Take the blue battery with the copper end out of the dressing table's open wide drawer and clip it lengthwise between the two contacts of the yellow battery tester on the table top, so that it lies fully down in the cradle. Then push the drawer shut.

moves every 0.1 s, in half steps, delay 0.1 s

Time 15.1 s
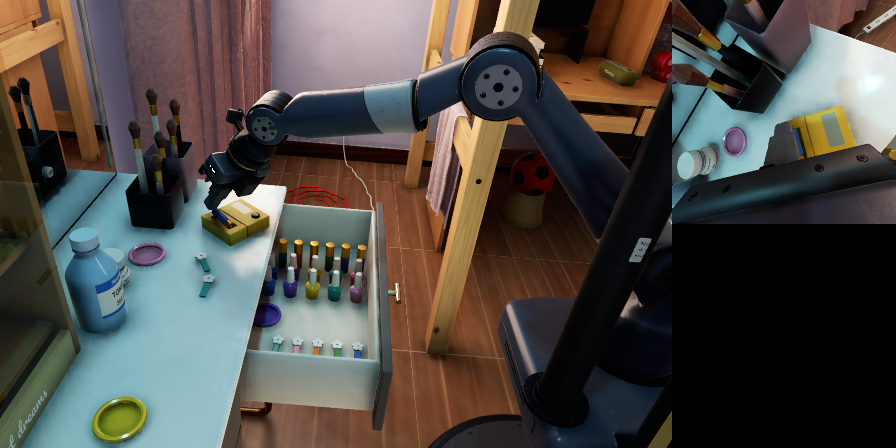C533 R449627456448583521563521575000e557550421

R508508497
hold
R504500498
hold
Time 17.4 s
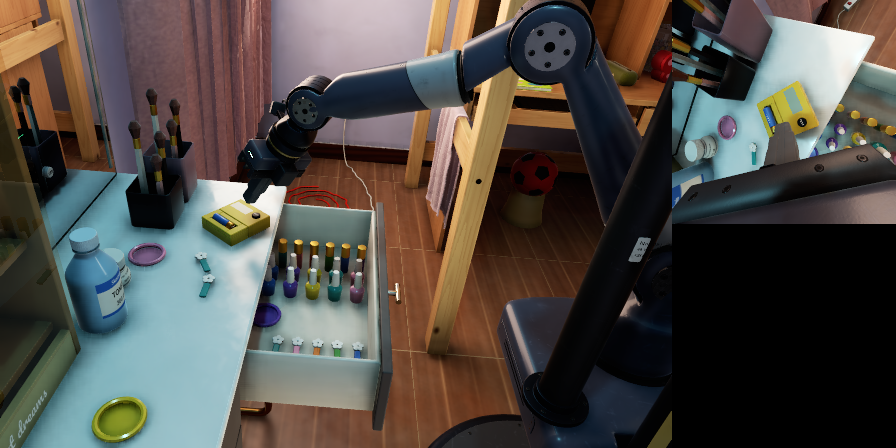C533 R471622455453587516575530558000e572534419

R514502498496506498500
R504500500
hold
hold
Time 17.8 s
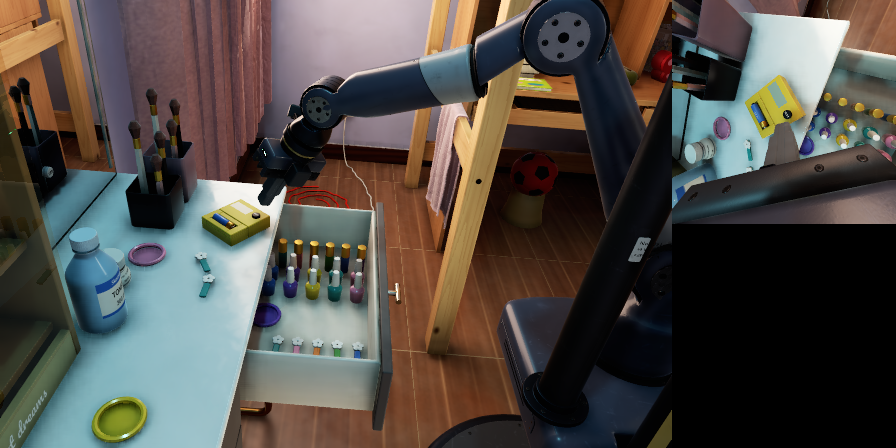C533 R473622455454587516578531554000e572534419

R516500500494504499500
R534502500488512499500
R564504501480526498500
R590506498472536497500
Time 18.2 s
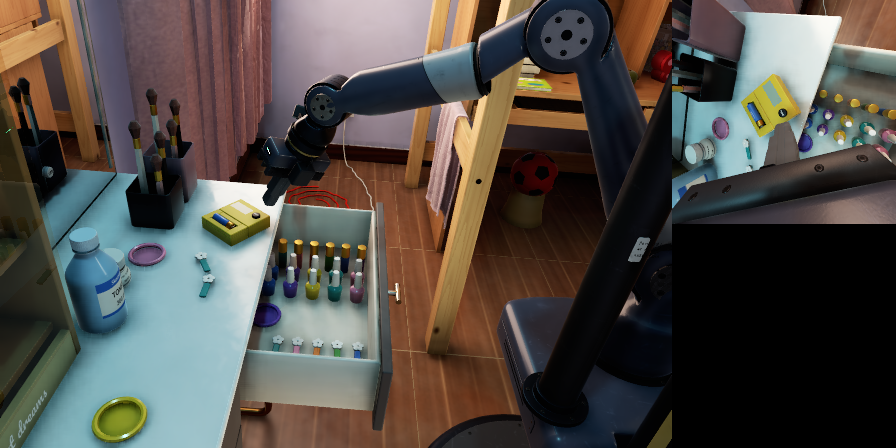C533 R478623455455589513581534547000e576531420

R609506500463544496500
R617508499459548496500
R619510499459548494500
R619508499461546494500
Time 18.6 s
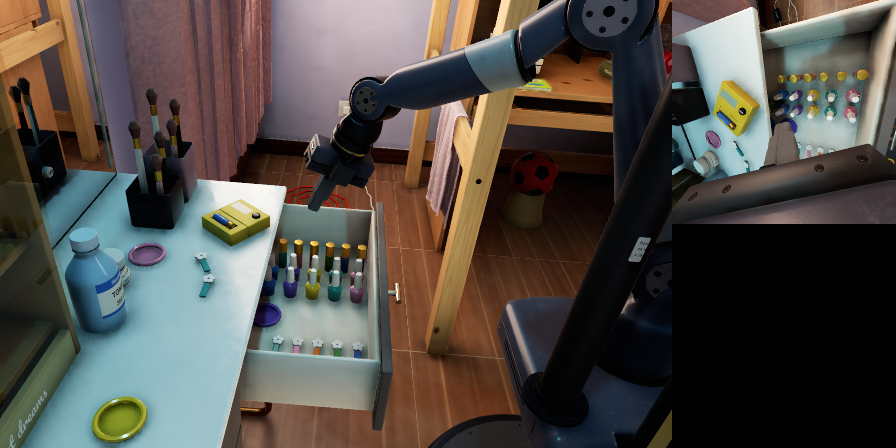C533 R502625455460592502591540506000e590524420

R619508499461546494500
R619512499459548494500
R615522499459548496500
R606538498461544496500
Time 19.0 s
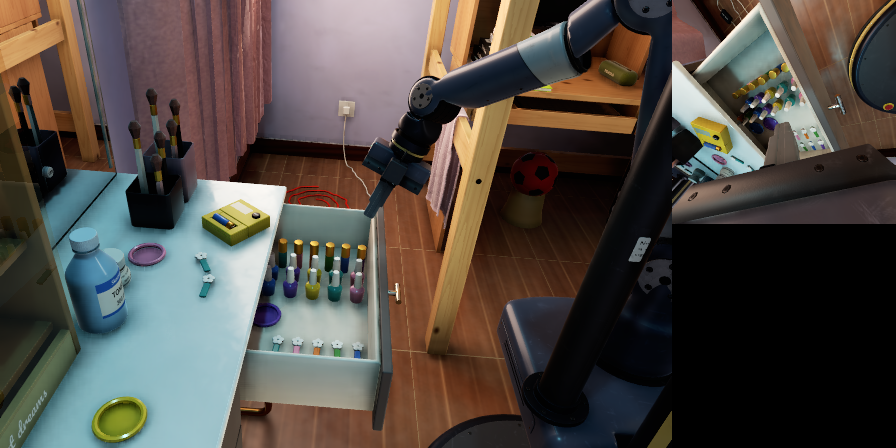C533 R528628455461591488587532462000e602519421

R578568497469534495500
R546592499479524496500
R516602500490514497500
R492592501
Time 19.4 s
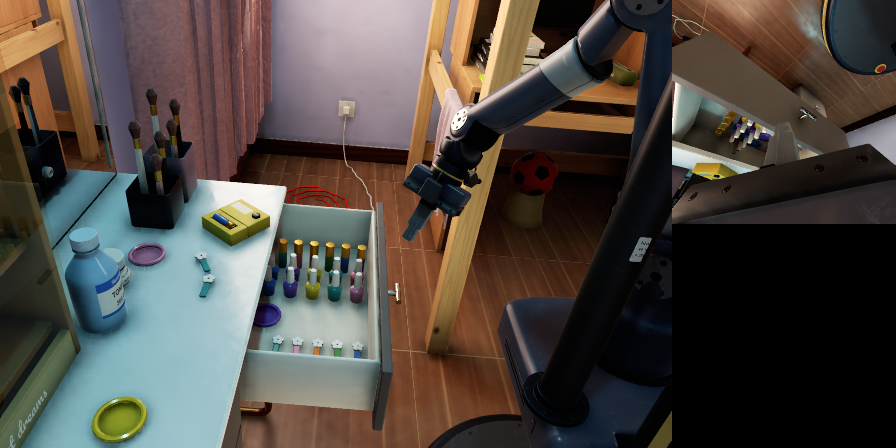C533 R543644455458588479575520437000e598525432

R472558501500500500500
R462524502
R456504501
R450498502502500502500
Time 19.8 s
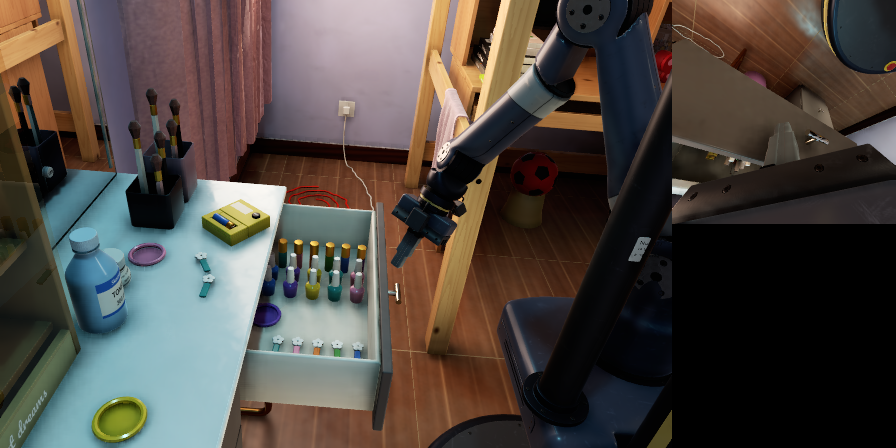C533 R536655455458588478575520437000e589530437

R432498504503500510500
R410498506506500515500
R400498505508498519500
R398498505508498521500
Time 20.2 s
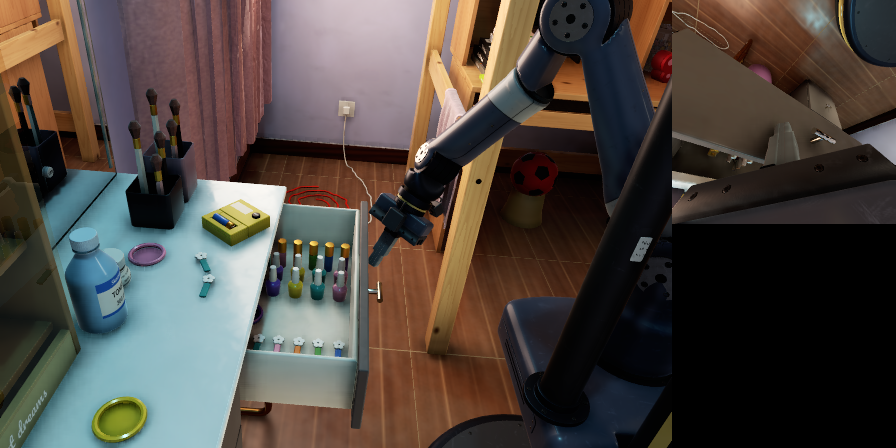C533 R521656456453586480574526438000e582534437

R398498507508498521500
R398496507508500521500
R400496507508500519500
R400496507508498517500
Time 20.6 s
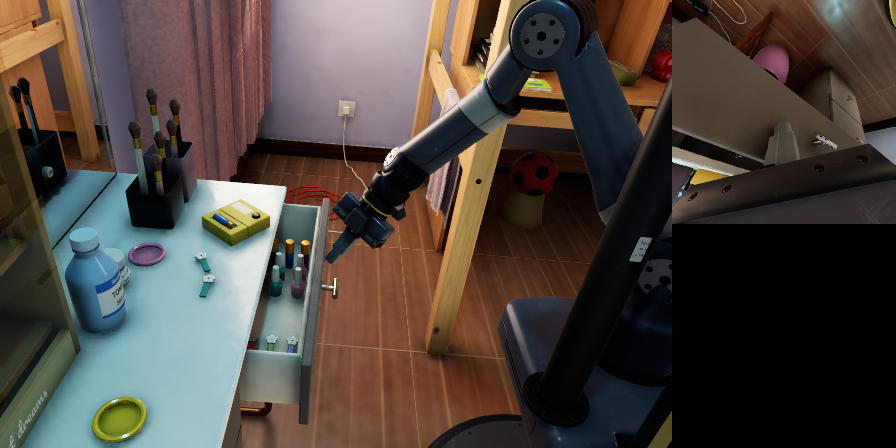C533 R501656456442580484570539440000e573541437

R404496507506500513500
R416496505
R438496505503502506500
R464496504
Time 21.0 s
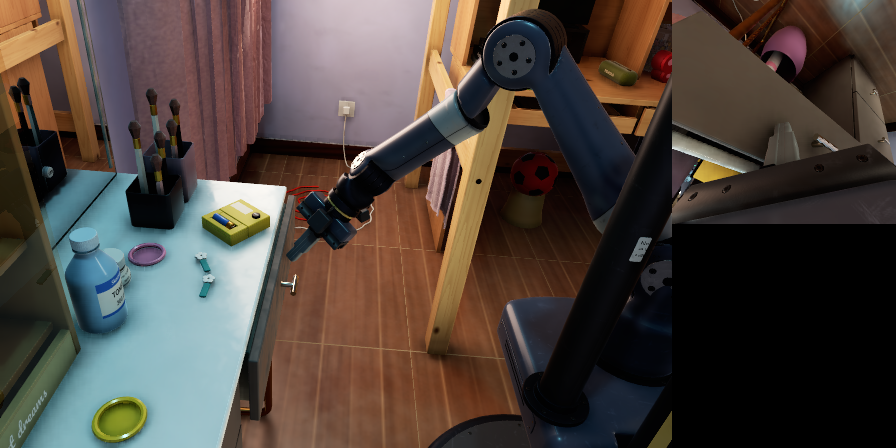C533 R483656457437576485568545442000e566547437

R480496504
hold
hold
hold
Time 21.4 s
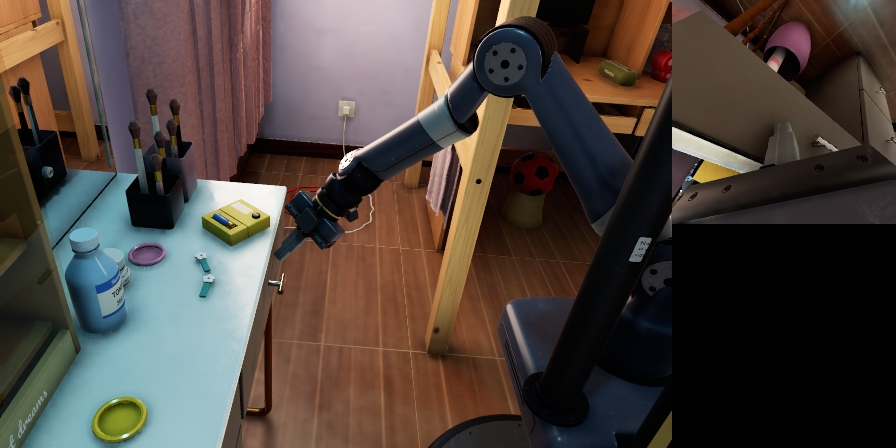C533 R481656457437576485568546442000e566548437

hold
R490494503
R486494504
R486496504
R486496504
R486496504
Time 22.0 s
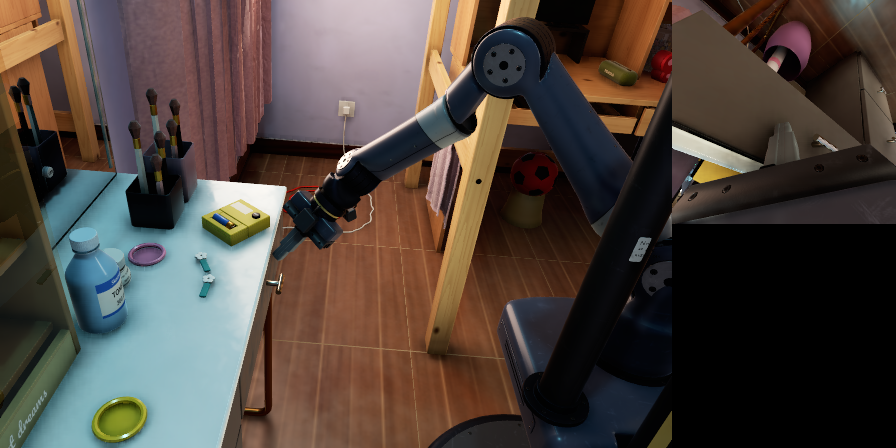C533 R480656457437576485568546443000e565548437

R500500500500500500500
R500496502
hold
hold
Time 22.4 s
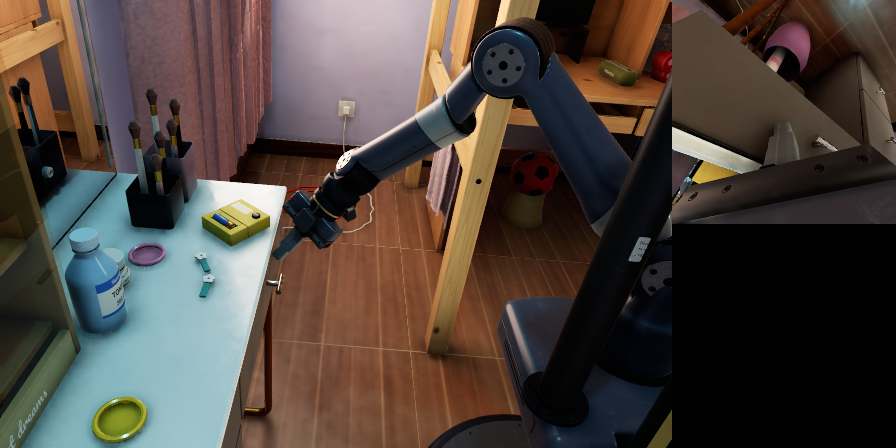C533 R480656457437576485569545443000e565548437

hold
hold
R500494502502502504510
R510494503502502502507
R522492502500500500517
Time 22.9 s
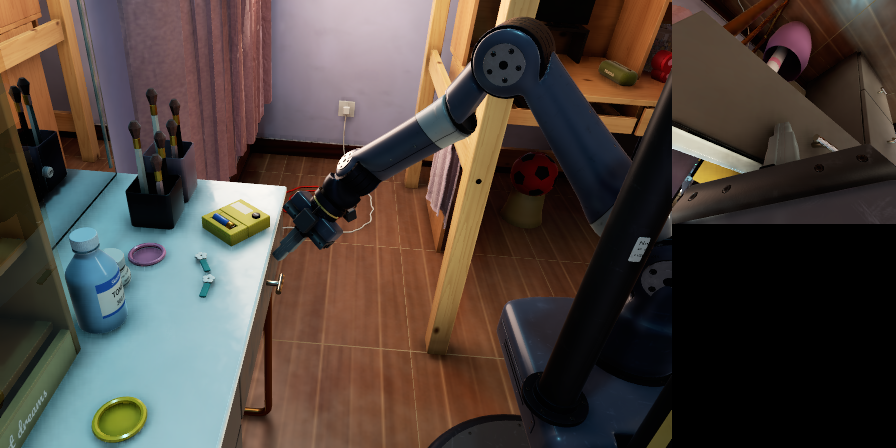C533 R481656457437576486568546443004e566547436

R544488499500500496500
R568486494499500492532
R582472495499500488500
R584464495500500486531
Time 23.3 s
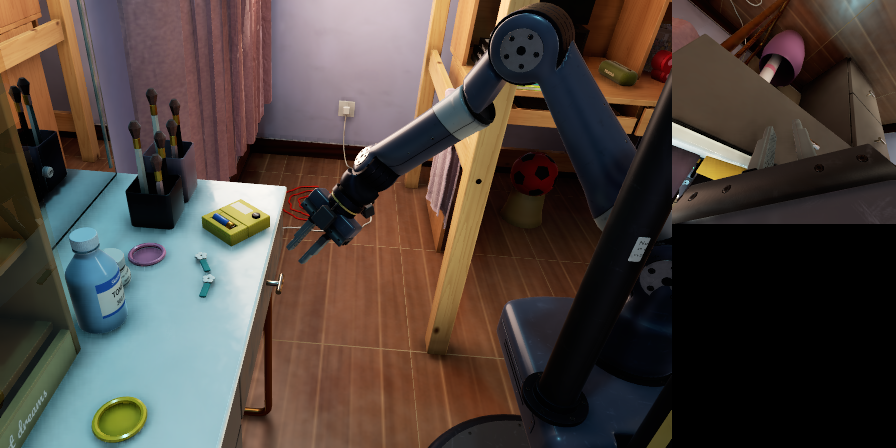C533 R494652457441579486570542442035e573540435

R570462494500500486500
R552468496498500486516
R532478498
R514488498500500496500
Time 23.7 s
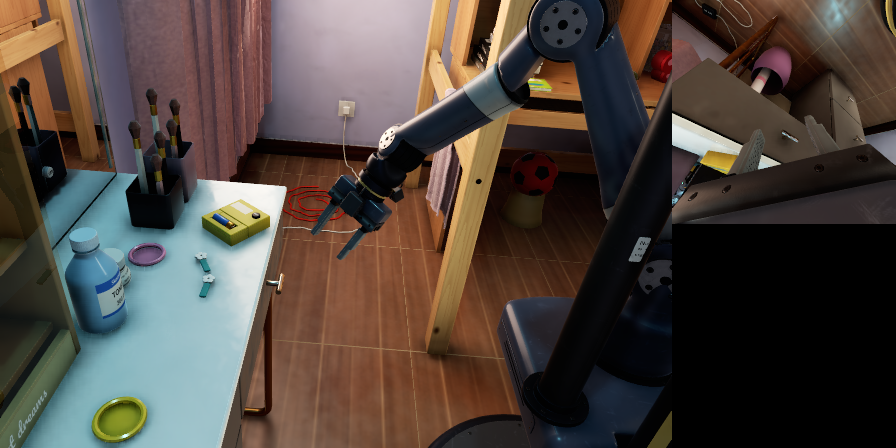C533 R505646456448584486573536442060e581532432

R506496499
hold
hold
hold
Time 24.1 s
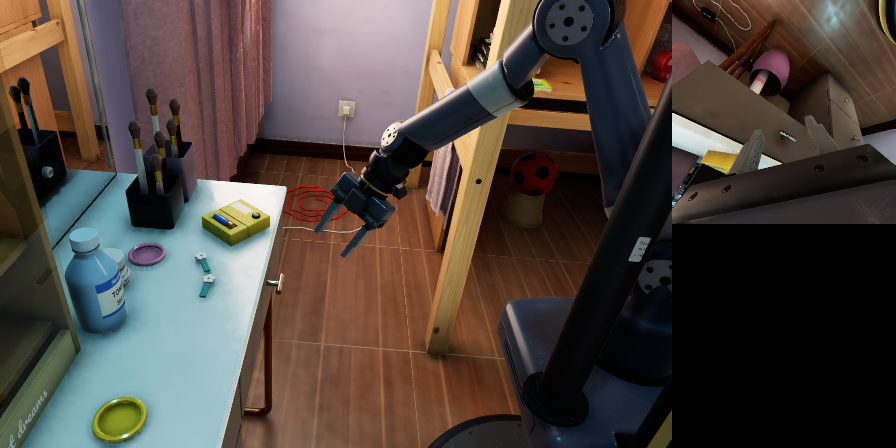C533 R506645456449585485574535442060e582532432

hold
hold
hold
hold
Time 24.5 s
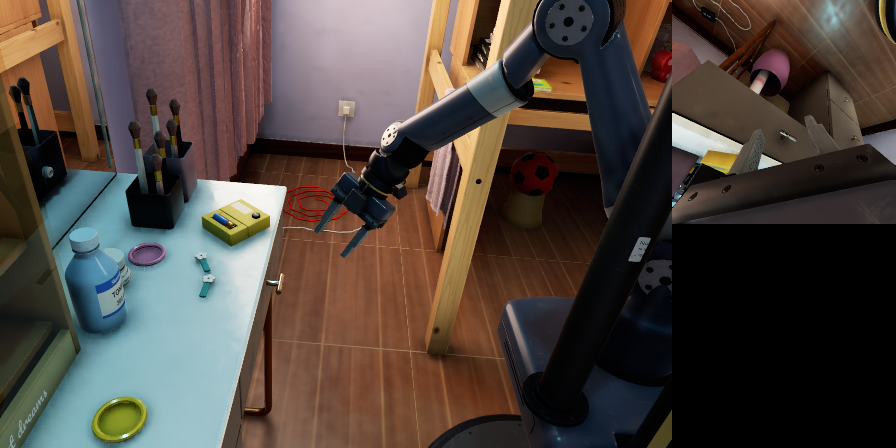C533 R506645456449585486574535442060e582532432

hold
hold
hold
hold
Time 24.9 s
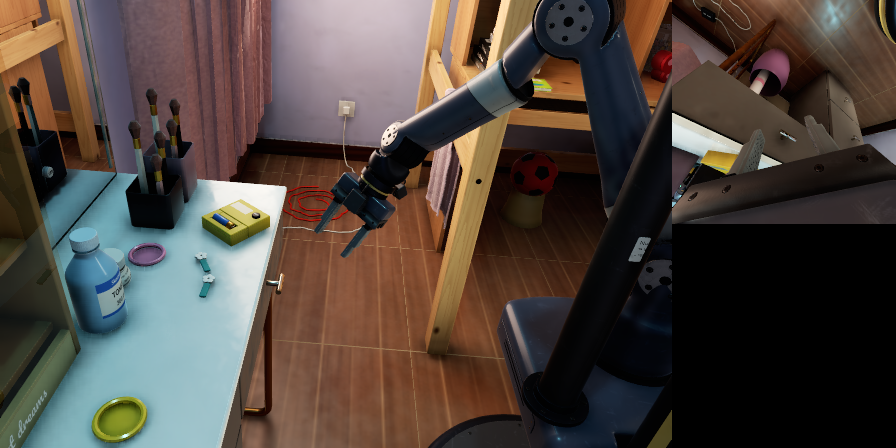C533 R506645456449585486574535442060e582532432

done
